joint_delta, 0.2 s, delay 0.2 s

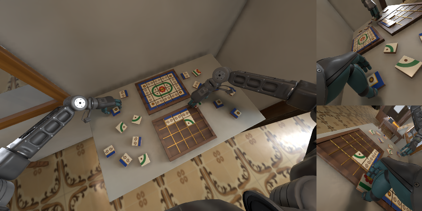R joints 68 72 -95 99 112 -58 -90, 431 -338 58, 8 -10 -99, -20 97 -12, 46, tips 14 16 124, 24 77 126, 7 77 126, -10 42 57. L joints 65 43 -89 81 105 -43 -54, 556 147 41, 1 -1 -100, -23 97 -1, 59, tips 15 -10 124, 24 -83 126, 6 -84 126, -10 -40 66. Torso joints 372. Base. Head -19 67. Camera 215 -19 732, 37 -13 -92, -33 -95 0

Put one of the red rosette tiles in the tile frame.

R520467477524477440408485t502508499i500496499m500496499r500500500 L499499500498501500498501t500500500i500500500m500500500r500500500 T501 B500500500
